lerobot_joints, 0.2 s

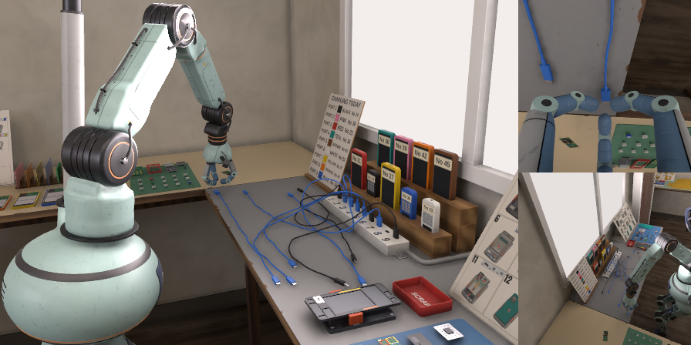R joints -43 33 105 8 28 -115, 342 392 41, 0 21 -98, -87 49 11, 18, tips 0 -17 133, 15 8 133, -14 8 133. Torso joints 277. Base. Camera -63 -1049 515, 34 89 -29, 93 -37 -4
{"j1.pos": -43.0, "j2.pos": 32.9, "j3.pos": 104.9, "j4.pos": 8.3, "j5.pos": 28.4, "j6.pos": -114.7, "grip.pos": 12, "thumb_x.pos": 0.0, "thumb_y.pos": -16.9, "thumb_z.pos": 133.0, "index_x.pos": 14.8, "index_y.pos": 8.3, "index_z.pos": 132.6, "middle_x.pos": -14.3, "middle_y.pos": 8.5, "middle_z.pos": 133.1, "t1.pos": 277.4, "forward.pos": 0.0, "left.pos": 0.0, "turn_left.pos": 0.0}

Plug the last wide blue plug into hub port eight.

{"j1.pos": -43.0, "j2.pos": 33.1, "j3.pos": 105.1, "j4.pos": 8.4, "j5.pos": 27.8, "j6.pos": -115.1, "grip.pos": 12, "thumb_x.pos": 0.0, "thumb_y.pos": -16.8, "thumb_z.pos": 132.9, "index_x.pos": 14.6, "index_y.pos": 8.2, "index_z.pos": 132.5, "middle_x.pos": -14.1, "middle_y.pos": 8.0, "middle_z.pos": 133.2, "t1.pos": 277.5, "forward.pos": -0.1, "left.pos": -0.1, "turn_left.pos": 0.0}
